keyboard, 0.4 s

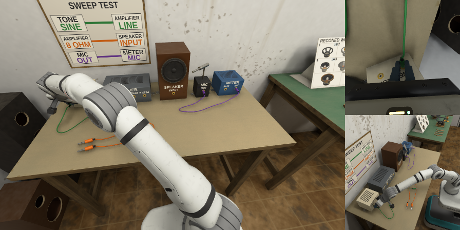R -529 455 580, -35 79 50, -93 -34 -12, 11. Base. Camera 1331, 0 68 73, 100 0 0

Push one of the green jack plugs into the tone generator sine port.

> a1 w11 x11
